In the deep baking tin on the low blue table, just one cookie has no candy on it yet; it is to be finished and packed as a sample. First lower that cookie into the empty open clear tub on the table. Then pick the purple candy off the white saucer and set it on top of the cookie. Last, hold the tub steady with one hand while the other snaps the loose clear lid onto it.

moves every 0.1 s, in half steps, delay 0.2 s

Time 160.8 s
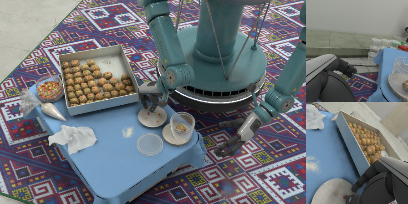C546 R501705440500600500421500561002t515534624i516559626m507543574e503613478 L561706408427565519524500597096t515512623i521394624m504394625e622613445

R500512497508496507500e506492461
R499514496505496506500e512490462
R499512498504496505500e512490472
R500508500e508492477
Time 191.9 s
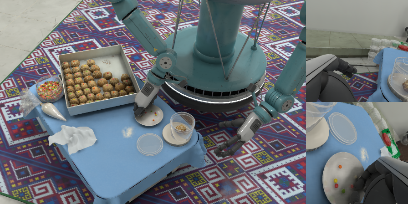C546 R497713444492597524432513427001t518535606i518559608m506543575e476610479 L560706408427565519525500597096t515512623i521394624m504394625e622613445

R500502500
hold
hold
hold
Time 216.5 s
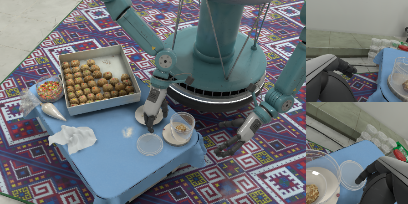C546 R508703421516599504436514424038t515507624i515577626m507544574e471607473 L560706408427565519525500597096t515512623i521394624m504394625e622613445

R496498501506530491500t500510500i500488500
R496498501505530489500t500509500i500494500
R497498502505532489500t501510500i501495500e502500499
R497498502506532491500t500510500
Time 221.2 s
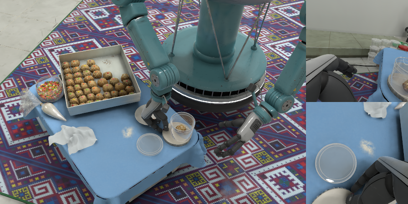C546 R513709420548587486417550524002t516535625i516558625m506544574e485610471 L561706408427565519524500597096t515512623i521394624m504394625e622613445

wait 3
Rt500503500i500499500
Rt500503499i500498499m500500499
Ri500498499m500500498
Ri500498499
Rm500500498
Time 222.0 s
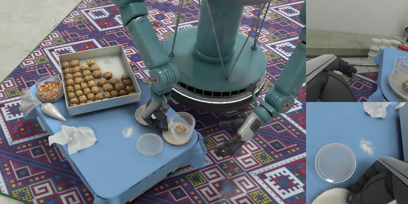C546 R513710420548587486417550524000t516537624i516556625m506544574e485610471 L560706408427565519524500597096t515512623i521394624m504394625e622613445

Ri500499500
hold
hold
hold
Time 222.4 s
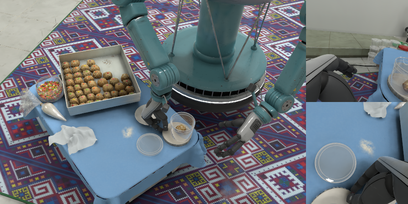C546 R513709420548587486417550524000t516537624i516556625m506544572e485610471 L560706408427565519525500597096t515512623i521394624m504394625e622613445

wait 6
R498498501
R497494502
R494492502
R496492501
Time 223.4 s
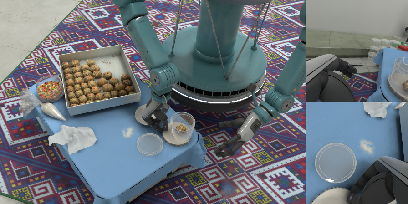C546 R513709420548587486417550524000t516537624i516556625m506544572e484610472 L561706408427565519525500597096t515512623i521394624m504394625e622613445

R494492502e484498502
R494488502i500499500
R491486501
hold
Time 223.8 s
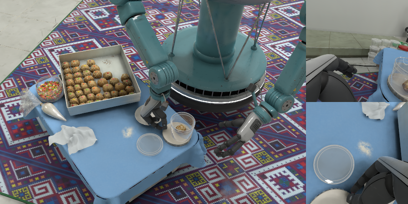C546 R512707421548587486416550524000t516537624i516556625m506544572e481610472 L560706408427565519525500597096t515512623i521394624m504394625e622613445

hold
Rt500501500
hold
R500498500
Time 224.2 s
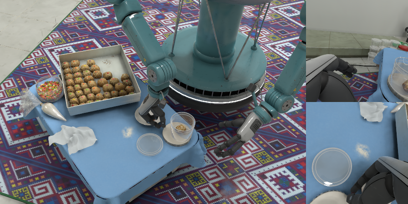C546 R511706421548587486417550524000t516537624i516556625m506544572e480610473 L561706408427565519524500597096t515512623i521394624m504394625e622613445

R498486501
R494474502
R491462501498492501500
R491456501500482503500
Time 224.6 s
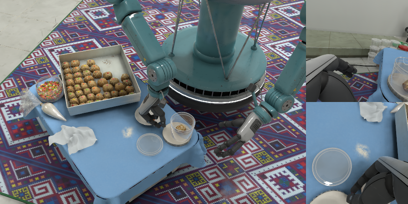C546 R511704421548587486417550524000t516537624i516556625m506544572e478610474 L561706408427565519524500597096t515512623i521394624m504394625e622613445

R496464501499474506500
R499478498498468507500
R500488497496464508500e486492488
R500492497497462510500e487490485
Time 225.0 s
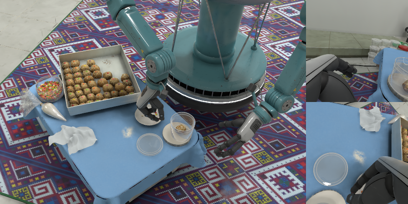C546 R509696421547588492413548511000t516537624i516556625m506544572e473608476 L561706408427565519524500597096t515512623i521394624m504394625e622613445

R502490496499462508500
R503490498498462507500
R502490496496464508500
R503492498496464508500
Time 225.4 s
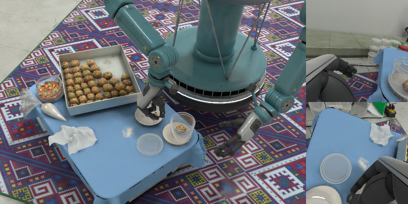C546 R509694421542591503410542486000t516537624i516556625m506544572e470606473 L561706408427565519524500597096t515512623i521394624m504394625e622613445

R503492498498464507500
R503492498498464507500
R503490498496464508500
R504492499496464508500e486490488
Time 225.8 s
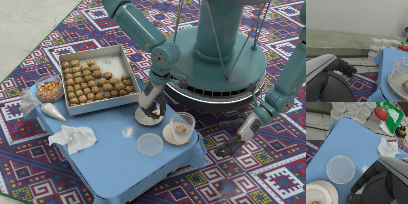C546 R510692421535593511415536461000t516537624i516556625m506544572e468605472 L560706408427565519525500597096t515512623i521394624m504394625e622613445

R504492499499464508500
R503490498499464508500
R502490499498464507500
R503492500496462508500
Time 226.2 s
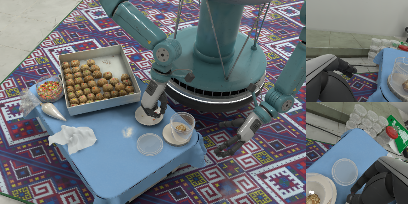C546 R510691421525595517427530439000t516537624i516556625m506544572e466603469 L560706408427565519525500597096t515512623i521394624m504394625e622613445

R504492499496462508500
R503492498498464507500
R504492499498464507500e489488485
R507492500498466507500e489488485
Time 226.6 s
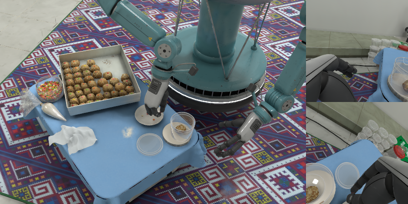C546 R510689421515597520445525420000t516537624i516556625m506544572e463602468 L561706408427565519524500597096t515512623i521394624m504394625e622613445

R506494498498478504500
hold
hold
R506500498498494501500
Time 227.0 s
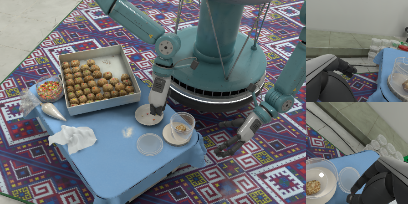C546 R511687421507598521461522411000t516537624i516556625m506544572e462600466 L560706408427565519525500597096t515512623i521394624m504394625e622613445

R513500498497488500500
R523500498496478501500
R531500495496470501500
R535502494494466502500
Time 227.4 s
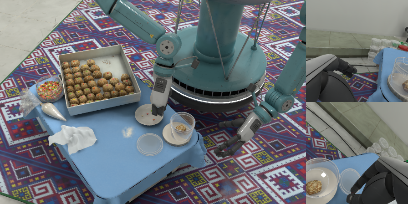C546 R513687420505598520466520408000t516537624i516556625m506544572e463600466 L560706408427565519525500597096t515512623i521394624m504394625e622613445

R535502494493466500500
R536500496493464500500e509496481
R536500496494464502500e509494479
R535500494494464502500e510496480
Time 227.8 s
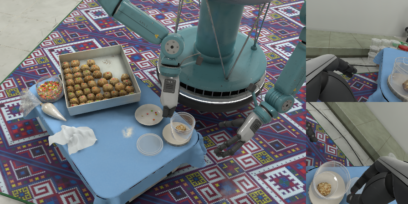C546 R520688419500599516490516402000t516537624i516556625m506544572e465600463 L561706408427565519524500597096t515512623i521394624m504394625e622613445

R534500495494468502500e508498484
R526500496496474501500
R518500497497482500500
R509500499
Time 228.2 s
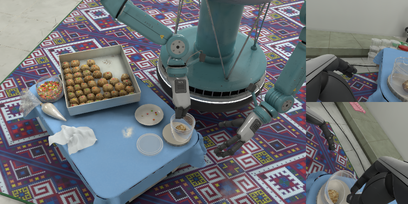C546 R527688418495599511514511402000t516537624i516556625m506544572e467600459 L560706408427565519525500597096t515512623i521394624m504394625e622613445

hold
R500500500500500500500
hold
R500502500500498500500
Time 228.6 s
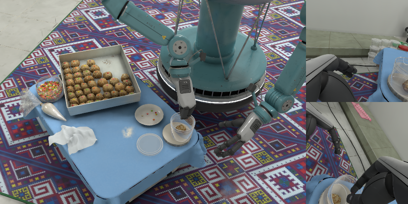C546 R529688417494599510520511403000t516537624i516556625m506544572e467600459 L561706408427565519524500597096t515512623i521394624m504394625e622613445

R501510502500492500500
R501520502503488500500
R501528502504488502500
R500530500501490502500
R500528500
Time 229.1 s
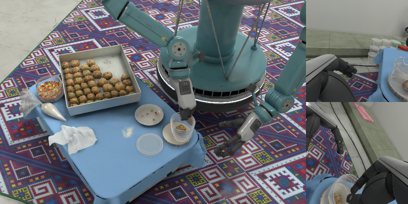C546 R529691418493599510526512404000t516537624i516556625m506544572e469600458 L561706408427565519524500597096t515512623i521394624m504394625e622613445

R500524500500498500500
R500518500
R500514500
R500514500
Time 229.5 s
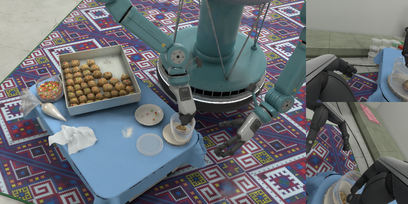C546 R529696418492599510529512405000t516537624i516556625m506544572e471601458 L560706408427565519525500597096t515512623i521394624m504394625e622613445

R500514500
R500514500
R500512500
R500508500
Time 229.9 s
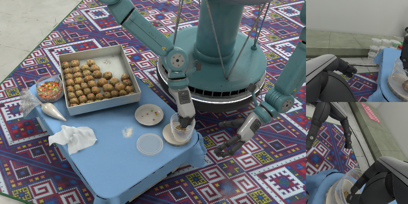C546 R529699418492599510529512405000t516537624i516556625m506544572e473603459 L560706408427565519525500597096t515512623i521394624m504394625e622613445

hold
hold
hold
R501502502503500500500
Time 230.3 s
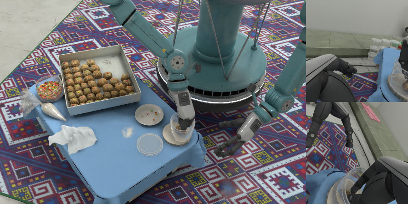C546 R529701418492599510529512405000t516537624i516556625m506544572e474603459 L561706408427565519525500597096t515512623i521394624m504394625e622613445

R501506504e504496492
R500506503503500500500
R500504503
R498504501502500499500
hold
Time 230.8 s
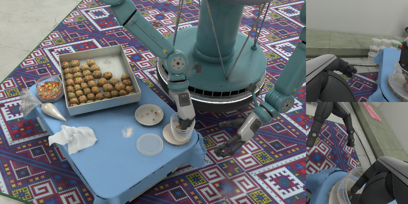C546 R529702418492599512529514405000t515537624i516556625m506543571e475603458 L561706408427565519524500597096t515512623i521394624m504394625e622613445

hold
R500500500
hold
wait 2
R500502500503500500500
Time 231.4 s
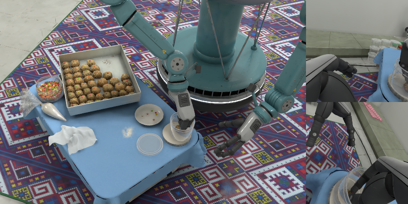C546 R529702418493599513529514405000t515538624i516556625m506543571e475603458 L560706408427565519525500597096t515512623i521394624m504394625e622613445

R500502500504500502500
R500502500507500502500
hold
R500502500503500500500
hold
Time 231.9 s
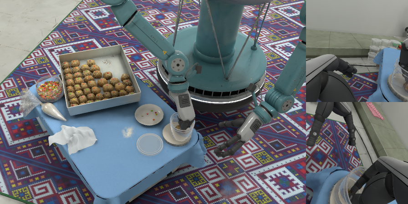C546 R529702419491598516529518406000t515538624i516556625m506543571e476602457 L561706408427565519525500597096t515512623i521394624m504394625e622613445

hold
hold
R500502500504500502500
R500502500505500504500
R500502500506500505500
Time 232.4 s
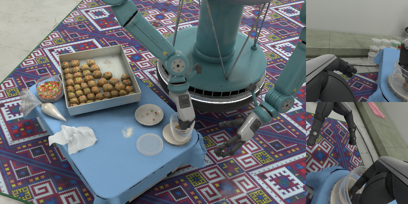C546 R529702419491598517529519406000t515538624i516556625m506543571e476602456 L561706408427565519524500597096t515512623i521394624m504394625e622613445

R498504501506500505500
hold
R498504501503500500500
hold
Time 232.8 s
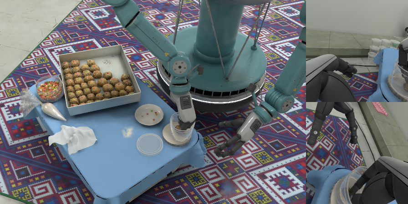C546 R529702419488597520528523407000t515538624i516556625m506543571e477601454 L561706408427565519525500597096t515512623i521394624m504394625e622613445

hold
R497502502501500502500
hold
hold
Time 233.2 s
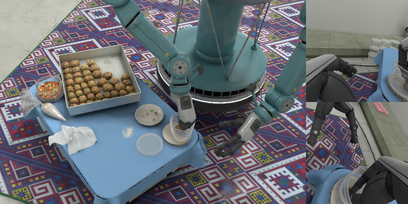C546 R529702419488597521528523407000t515538624i516556625m506543571e477601454 L561706408427565519524500597096t515512623i521394624m504394625e622613445

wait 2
Ri500499500
Ri500499500
Rt500499500i500501500
hold
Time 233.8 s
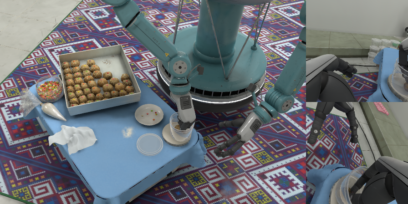C546 R529702419488597521528523407000t515538624i516556626m506543571e477601454 L560706408427565519525500597096t515512623i521394624m504394625e622613445

hold
hold
Rt500498500
hold
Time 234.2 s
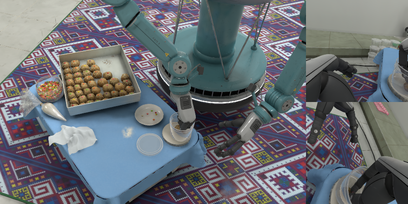C546 R529702419488597521528523407000t515538624i516557626m506543571e477601454 L561706408427565519524500597096t515512623i521394624m504394625e622613445

hold
Rt500497501i500501500
R501502502t500496501
Rt500494501i499503500
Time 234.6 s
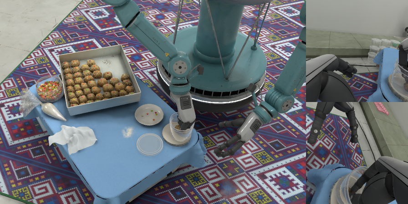C546 R529702419488597521528523407000t515539623i516557626m506543571e477601454 L561706408427565519525500597096t515512623i521394624m504394625e622613445

Rt500493501
hold
Rt501492501i500501500
hold
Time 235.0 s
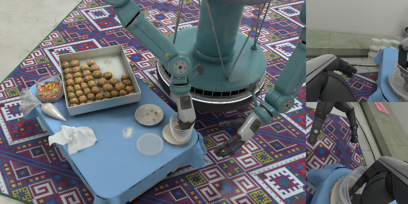C546 R529702419488597521528523407000t515538623i516559625m506543571e477601454 L560706408427565519525500597096t515512623i521394624m504394625e622613445

Rt501491502
Rt500490502
Rt501490502
Rt501490502
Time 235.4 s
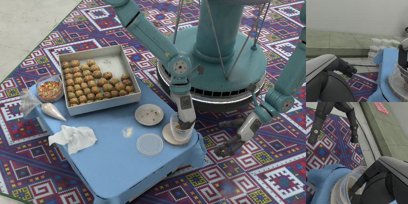C546 R529702419488597521528523407000t515537623i516559625m506543570e477601454 L561706408427565519525500597096t515512623i521394624m504394625e622613445

Rt501489502
hold
Rt501489502
Rt501488502
hold
Ri499502500m500502502 L497500500t500497501i500503501m500504500
Rt501487503 L487498502500502500500t500496501i500505501m500505500
Ri499503501m500502503 L474496504500504500500t500496501m500505500
L456494507500506500500t500494501i500504501
L444492509500506500500t500499500i500501500
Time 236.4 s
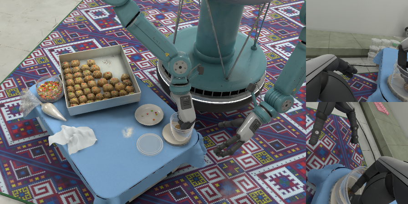C546 R529702419488597521528523407000t515536624i516558625m506542570e477601454 L559706409427565519525500597096t515509624i521398625m504398625e621613445

Rt501488501 L439492512500506500500
Rm500503503 L436492514501506502500t500501500
L437496516i500499500
Rt501487502 L442498515500502500500
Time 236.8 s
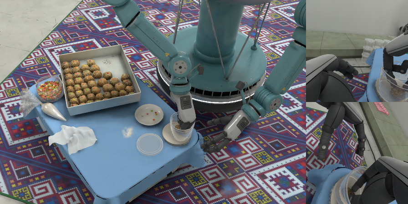C546 R529702419488597521528523407000t515536624i515560626m506542570e477601454 L547704411428565522530500596092t515507624i521401626m504399625e615613445

Rt501486502m499503504 L453500514
L465500510
L476500508
Rt502485502i500500499m500504504 L480500507
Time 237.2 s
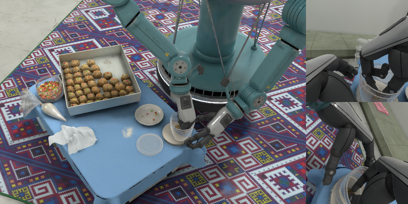C546 R529702419488597521528523407000t515537623i515560626m506542570e477601454 L536704414428565524531500595092t515507625i521399626m504399625e607613446

Ri500499499 L485500506
L488500504
Rt502483503m500504505 L493500500
Ri500501501 L497500500
